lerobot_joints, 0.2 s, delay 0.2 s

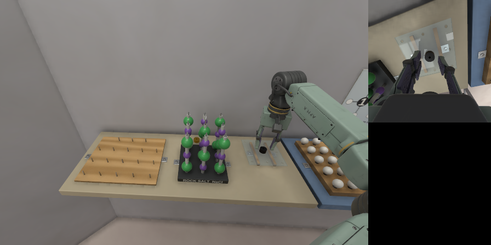R joints 66 100 -82 80 -82 99 -150, 752 -254 58, 0 0 -100, -26 -97 0, 40. Torso joints 605. Camera 243 8 501, 81 8 -58, 9 -100 0
{"j1.pos": 66.3, "j2.pos": 99.7, "j3.pos": -81.9, "j4.pos": 79.7, "j5.pos": -82.0, "j6.pos": 99.5, "j7.pos": -150.3, "grip.pos": 33, "t1.pos": 605.1}

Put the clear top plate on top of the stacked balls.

{"j1.pos": 66.9, "j2.pos": 98.3, "j3.pos": -82.9, "j4.pos": 81.1, "j5.pos": -83.0, "j6.pos": 98.0, "j7.pos": -149.8, "grip.pos": 33, "t1.pos": 605.1}
